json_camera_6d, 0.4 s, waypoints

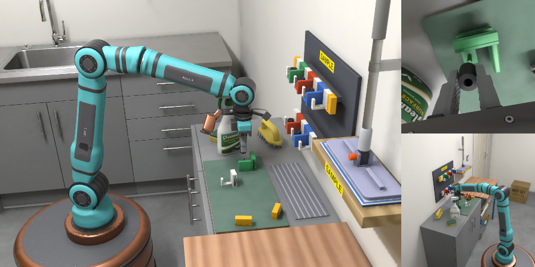R 158 51 1709, 4 88 47, 4 47 -88, 21. Base. Camera 1730, -5 -89 -46
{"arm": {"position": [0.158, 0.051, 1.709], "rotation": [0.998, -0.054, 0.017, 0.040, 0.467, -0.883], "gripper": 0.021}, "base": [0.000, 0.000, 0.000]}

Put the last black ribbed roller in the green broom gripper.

{"arm": {"position": [0.159, 0.058, 1.712], "rotation": [0.998, -0.057, 0.015, 0.039, 0.463, -0.885], "gripper": 0.000}, "base": [0.000, 0.000, 0.000]}
